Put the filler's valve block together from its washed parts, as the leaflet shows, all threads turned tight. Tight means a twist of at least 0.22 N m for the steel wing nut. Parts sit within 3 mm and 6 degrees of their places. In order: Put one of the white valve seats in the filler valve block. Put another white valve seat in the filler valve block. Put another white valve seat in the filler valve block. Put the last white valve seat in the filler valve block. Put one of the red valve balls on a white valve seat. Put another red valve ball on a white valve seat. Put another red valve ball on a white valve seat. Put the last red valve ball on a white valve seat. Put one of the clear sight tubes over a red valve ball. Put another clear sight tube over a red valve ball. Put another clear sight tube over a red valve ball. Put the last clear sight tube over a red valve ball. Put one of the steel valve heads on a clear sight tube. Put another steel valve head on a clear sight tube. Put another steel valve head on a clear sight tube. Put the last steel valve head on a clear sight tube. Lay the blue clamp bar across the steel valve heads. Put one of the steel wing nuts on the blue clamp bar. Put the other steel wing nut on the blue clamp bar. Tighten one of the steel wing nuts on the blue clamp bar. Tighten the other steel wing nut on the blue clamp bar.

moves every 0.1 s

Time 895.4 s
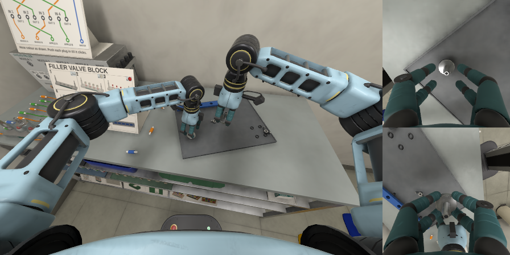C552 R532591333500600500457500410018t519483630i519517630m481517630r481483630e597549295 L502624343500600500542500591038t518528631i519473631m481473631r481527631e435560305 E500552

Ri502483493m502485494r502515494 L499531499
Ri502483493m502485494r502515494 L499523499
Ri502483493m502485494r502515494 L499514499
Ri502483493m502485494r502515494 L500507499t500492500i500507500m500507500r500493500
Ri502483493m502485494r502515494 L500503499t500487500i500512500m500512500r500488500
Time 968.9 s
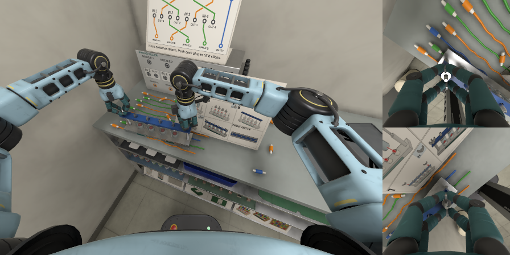C552 R497608338500600500532500405000t519493630i519507630m481509631r481495630e566557306 L423608360500600500598500520000t519505630i519491631m481494630r481508631e396553288 E500552

R500499498500571500500e499507499 L500499499501571500500i500530481m500527482r500470481
R500499498500571500500 L500499499500571501500i500529482
R500499498500571500500m500470481 L500499499500571501500
R500499499500571500500 L500499499500571500500
R500499499500571500500 L500498499500571500500e501497501
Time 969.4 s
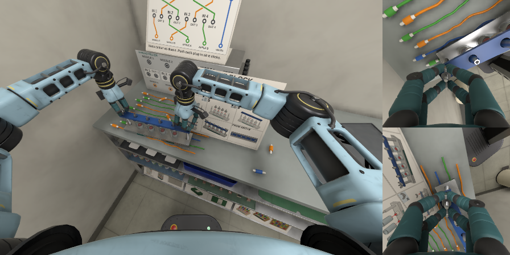C552 R497608338500600500428500430000t519493630i519507630m481509631r481495630e566559305 L423608360500600500561500420000t519505630i519491631m481494630r481508631e396553288 E500552

R500499499501571500500 L500498499500571500500
R500499499501567500500 L500499499500567500500
R500499499500546500500 L500499500500547500500
R500499499500523501500
hold
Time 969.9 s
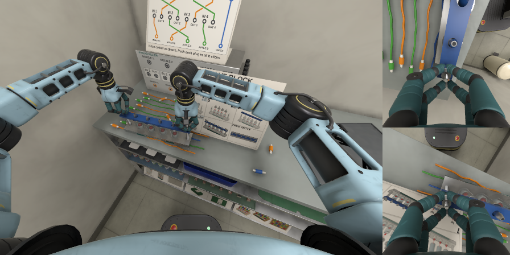C552 R497608338500600500400500498000t519493630i519507630m481509631r481495630e566560306 L423608360500600500490500400000t519505630i519492631m481494630r481508631e396553288 E500552

hold
hold
R499496499t500515492i500478487m500476487r500522487 L500495499t500487493i500522488m500521488r500477487
R499492499500498500500t500505498i500492497m500492497r500508497 L500491499500499500500t500495498i500508497m500507497r500492497
R499486499500492500500t500499500i500501500m500501500r500499500 L500485499500492500500t500501500i500499500m500499500r500501500
R500480499500482500500t500497500i500503500m500503500r500497500 L501480499501482500500t500503500i500497500m500497500r500503500
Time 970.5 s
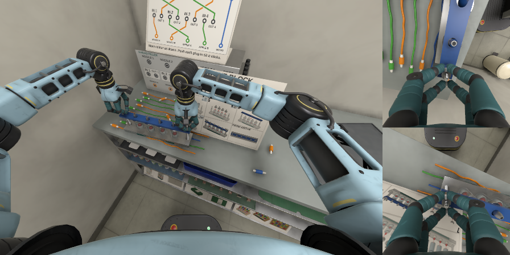C552 R497607338500600500400500495000t519491631i519508631m481509631r481492632e566560305 L423607359500600500492500400000t519507631i519491631m481493631r481509632e396552287 E500552

R500482498500464500500t500496500i500505500m500506500r500496499 L501482499501464500500t500504499i500495499m500495499r500504499
R501490498500448500500t500495500i500506500m500505500r500495499 L501490499500448500500t500505500i500495500m500494500r500505499
R501497500500439500500 L501496500500439499500r500504500
R502499500500436500500 L501499500500436500500t500503501
R501499500500436500500 L501499498500436500500
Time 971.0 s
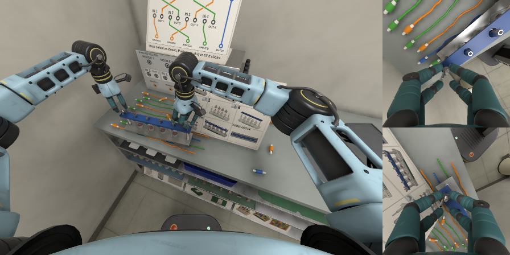C552 R497602338500600500431500427012t519486631i519514631m481514631r481486631e566557306 L423602360500600500564500423011t519513631i519486631m481487630r481514631e397551288 E500552

R501499499500435500500 L501499498500435500500e502496501
R501499498500435500500 L501499498501435500500t500501500
R501499498500435500500 L501499499501435500500
R501500499500436500500 L502499499500436500500
R501500499500436500500 L501499498500436500500
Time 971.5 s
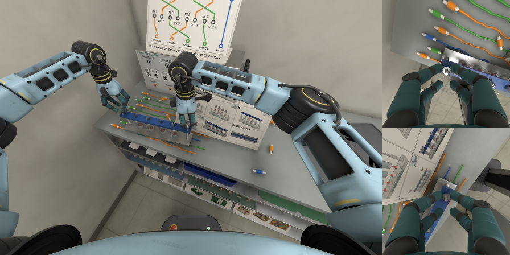C552 R497602338500600500526500403013t519486631i519515631m481514631r481486631e566555306 L423602360500600501599500514013t519515631i519486631m481486631r481515631e396550288 E500552

R501500499500435500500 L501499498500435500500
R502499499500435501500 L501499498500435500500
R502500499500435501500 L501500499500435500500
R501502499500438501500 L501502499500438500500
R501508498501450500500 L502507499500450500500
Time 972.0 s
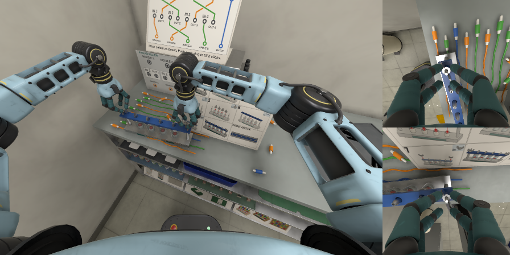C552 R497603338500600500596500471013t519486631i519515631m481514631r481486631e566555306 L423603360500600500540500592013t519515631i519486631m481486631r481515631e396551288 E500552

R501513498501466500500t500504500i500495500m500495500r500505500 L501512499500466500500t500496500i500505500m500504500r500495500
R501514499500482500500 L501514499500482500500
R501511499500497500500t500504500i500495500m500495500r500505500 L501511499500497500500t500496500i500505500r500495500
R501506499500523500500t500504500i500495500r500505500 L501506499500523500500t500496500i500501500m500504500r500495500
R501502499500548500500t500504500i500495500m500500499r500505500 L501502499500548500500t500496501i500500499m500504501r500499500
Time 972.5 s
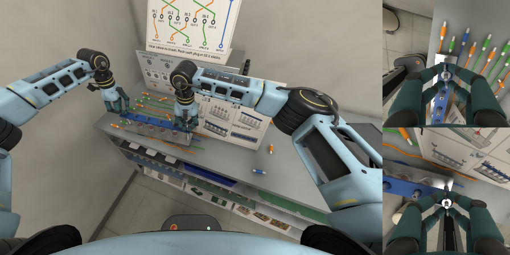C552 R497608338500600500600500493003t519490631i519509631m481511632r481491631e566557306 L423608360500600500519500598005t519510631i519489632m481490631r481510631e396553288 E500552

R501500499500565501500t500499500i500495500m500500499r500505500 L501500499501564500500t500496500i500500499
R501500499501570500500t500507497i500489495m500487495r500510495 L501500498501570500500t500496500m500504500
R501500499501571500500t500515492i500479487m500474487r500519488e499501500 L501500498501571501500t500497498i500506498m500504498r500493497e501497501
R501500499500571500500t500521488i500473481m500467480r500526482e499507499 L501500499500572501500t500492495i500517493m500514492r500482492
R500500499500571501500m500470481r500526482 L501499499500571501500t500485491i500527486m500523485r500472484
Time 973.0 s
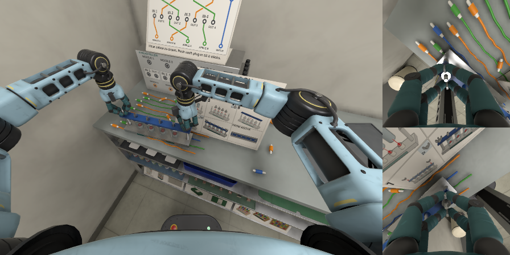C552 R497608338500600500542500409000t519492630i519506631m481509631r481495630e566558306 L423608360500600500595500531000t519505630i519489631m481494631r481510631e396552288 E500552

R500499499500571500500 L500499499500571500500t500482489i500530482m500528481r500469480
R500499499500571500500t500518490 L500498499500571500500r500470481
R500499499500571500500 L500498499500571500500
R500499499500571500500 L500498499500571500500
R500499499500571500500 L500498499500571500500t500483490
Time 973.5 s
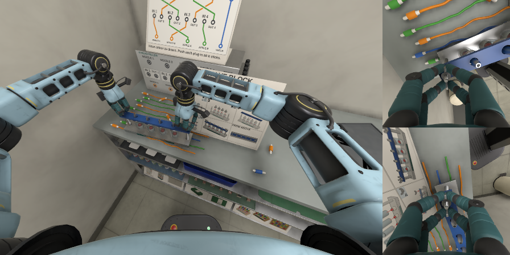C552 R497608338500600500437500422000t519492630i519506630m481509630r481495630e566560305 L423609360500600500569500428000t519505630i519491630m481494630r481508631e396553288 E500552

R500499499500571500500 L500498499500571500500
R500499499500567500500t500514493i500479487m500477487r500520487 L500498499500567500500t500487493i500522488m500521487r500477487
R500496499500547500500t500505498i500493497m500492497r500507497 L500495499500546500500t500495498i500508497m500508497r500492497
R500492499500522500500t500499500i500501500m500501500r500499500 L501491499t500501500i500499500m500499500r500501500
R500486499500499500500t500497500i500503500m500503500r500497500 L501485499500499500500t500503500i500497500m500497500r500503500
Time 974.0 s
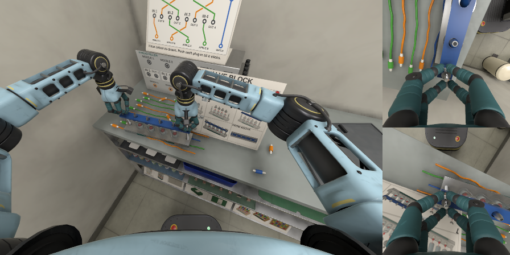C552 R497608338500600500400500496000t519490630i519507631m481510631r481493631e566562305 L423608360500600500492500400000t519506630i519490631m481494631r481510632e396553287 E500552

R500481499501483500500t500497500i500504500m500504500r500497500 L501481499501484500500t500505499i500495499m500495499r500504499
R501485498500465500500t500498499r500498499 L501485499501465500500t500507500i500494500m500492500r500504499
R501492499500449500500t500500499i500504500m500502500r500498500 L501491499500449500500i500498501r500503500e503495502
R501497499500439500500t500499500i500504500m500501500r500496500 L501496499500439500500t500504501i500500501m500496501e503495503
R501499500500436500500i500504500m500501500 L501498499500436500500i500501500
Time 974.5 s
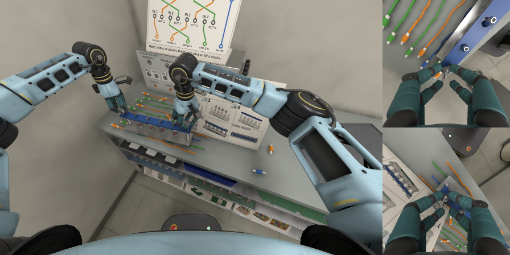C552 R497603338500600500418500443008t519488630i519512631m481513631r481489631e566558306 L423603360500600501547501412013t519514630i519485631m481486631r481515631e396550288 E500552

R502499499500435500500t500498501r500497500 L501499499500435500500
R502498499500435500500m500501500 L501499498500435500500
R501499498500435500500 L501499498500435500500
R501500498500436500500r500499500 L501499498500436500500
R501500499500436500500 L501499499500436500500
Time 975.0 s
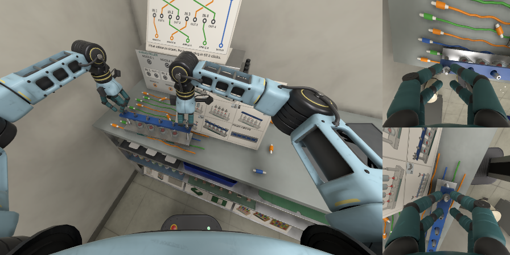C552 R497602338500600500506500400012t519486631i519514631m481514631r481486631e566556306 L423602360500600500600500494013t519515631i519486631m481485631r481515631e396550288 E500552

R501499499500436500500 L501500499501435500500
R501499499500435500500 L502499499501435500500
R501499499500435500500 L501499499500435500500
R501500499500435500500 L501500499500436500500
R501502499500438500500 L501502499500438500500e502498501
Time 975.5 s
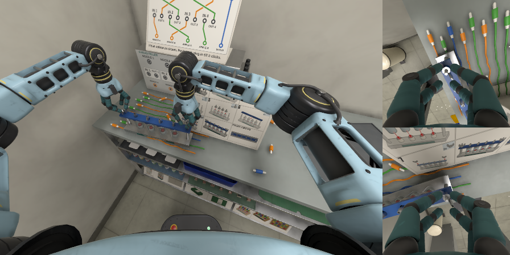C552 R497602338501600500588499453012t519486631i519514631m481514631r481485631e566555306 L423602360500600500557500582013t519515631i519486631m481485631r481515631e396551288 E500552

R501508499500450501500 L501508498500450500500
R502513498500466501500t500504500i500496500m500495500r500504500 L501512498500465500500t500496500i500504500m500505500r500495500
R502514498501482500500 L501514498500482500500
R501511499501493500500i500496500r500504500 L501511499t500496500i500504500m500505500r500495500
R501506499t500504500i500496500m500501500r500504500 L501506499t500496500i500499500m500505500r500494500
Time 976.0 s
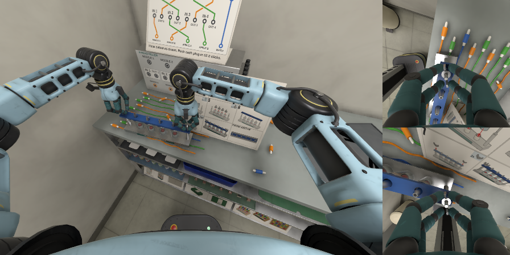C552 R497607338501600500600499503006t519489631i519511631m481511631r481489631e566557306 L423607360500600500510500600007t519511631i519488631m481490631r481511631e396552288 E500552

Rt500499500i500496500r500504500 Lt500496501i500499500m500505500r500499500
R501501499i500496500r500504500 Lt500496500m500505500
Ri500496500r500504500 Lt500496500m500501500
Rt500503499i500496498m500495498r500504498 Lt500496498i500509497m500508496r500489496
R501499499500503500500t500511495i500485492m500483492r500515492 L501499499500503500500t500490494i500520491m500519489r500478489
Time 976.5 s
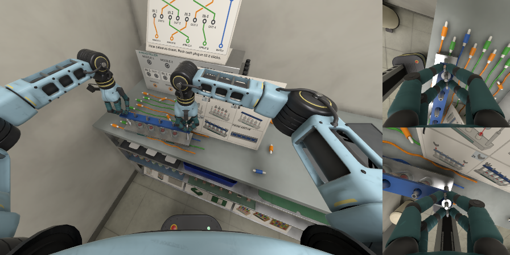C552 R497608338500600500600500502002t519489631i519507631m481512631r481493631e567557306 L423608360500600500510500599002t519506631i519488631m481493631r481510632e396552288 E500552

R501499499500522500500t499518491i500475484m500473485r500524484 L501499499500521500500t500483489i500529483m500529481r500469481
R501499499500542500500t499519490i500472482m500471483r500527482 L501499499500542500500t500483489i500528483m500529480r500469480
R500499499500556501500i500473482 L501499499500557500500m500529480
R500499498500561501500 L501498499501561500500
R500498498500562500500t500517491 L501498499501562500500
